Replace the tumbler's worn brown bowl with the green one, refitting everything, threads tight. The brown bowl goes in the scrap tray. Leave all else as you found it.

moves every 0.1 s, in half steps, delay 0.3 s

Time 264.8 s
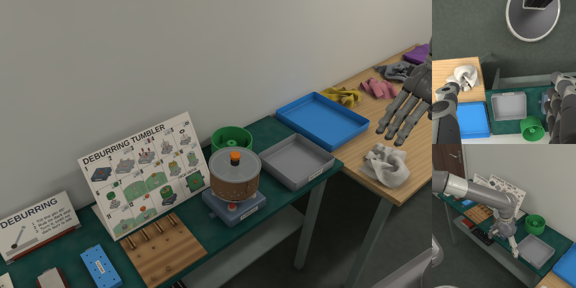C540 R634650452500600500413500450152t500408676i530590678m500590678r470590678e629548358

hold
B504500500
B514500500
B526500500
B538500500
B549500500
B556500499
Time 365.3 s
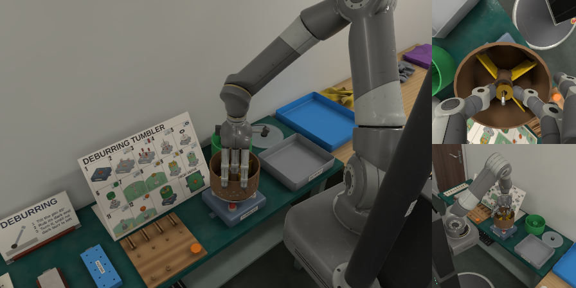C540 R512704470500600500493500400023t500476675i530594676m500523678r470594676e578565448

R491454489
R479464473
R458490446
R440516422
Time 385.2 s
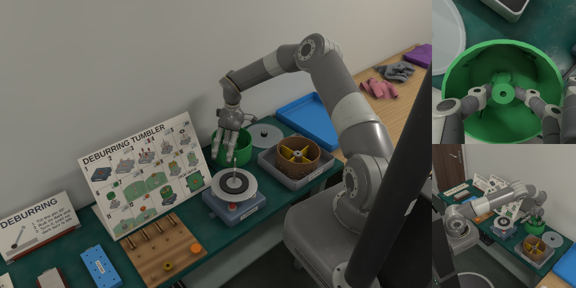C540 R512738539500600500461500408033t500470675i530612668m500526677r470613666e568612479

R500400442498524501500i500495503r500492505
R500402433498534501500
R499406428499544498500i500496502r500496502
R498410422499554498500r500497501
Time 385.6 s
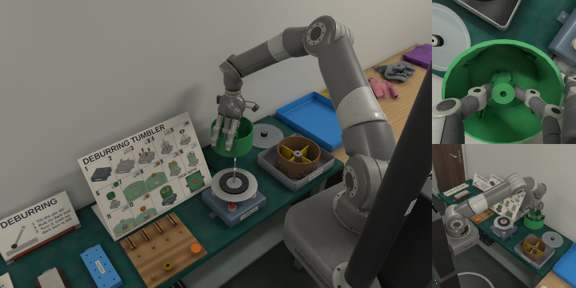C540 R512719533500600501455500411033t500470675i530607670m500526677r470603672e571596473

R497412418497562499500
R500416414497570499500i500497502r500496502
R500420414497576499500
R498422410498574501500r500495502
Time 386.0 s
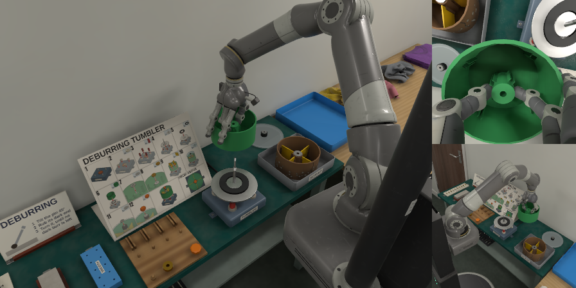C540 R512698517500600501428501430032t500470675i530602673m500525677r470600674e573576459

R498428406498568501500i500498501r500496502
R499438401497560499500
R500454398497552499500
R499492408499540498500
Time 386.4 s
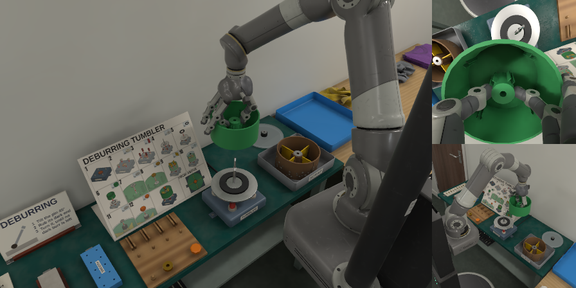C540 R512680498499600501402500478032t500470675i530603673m500525677r470599674e573559439

R499528424499530498500
R499542456497520499500
R501536486497512499500
R502520499498506501500
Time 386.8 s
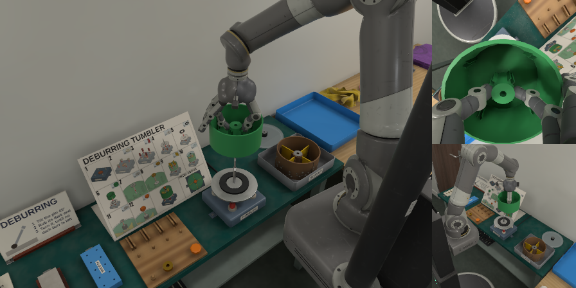C540 R512672476500600501402499518032t500470675i530602673m500525677r470599674e574550419

R500504500
hold
hold
R499508503500496500500
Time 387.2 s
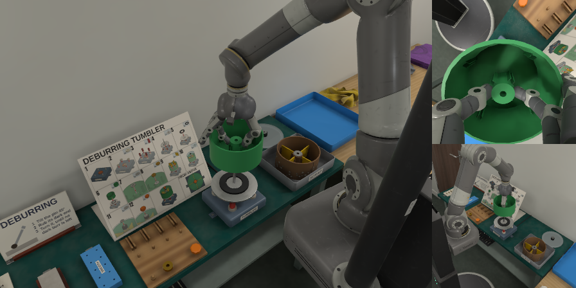C540 R512680471500600500404500529032t500470675i530602673m500525677r470599675e572550420

R499516503498494501500
R499520503e503510521
R501520502
R500530500
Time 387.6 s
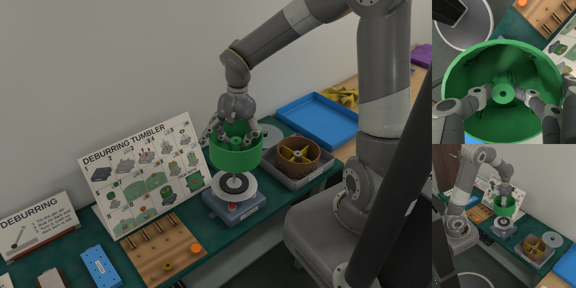C540 R512681471500600500404500528032t500470675i530602673m500525677r470599675e572551421

R499540498
R500540500
R500530500
R502524499
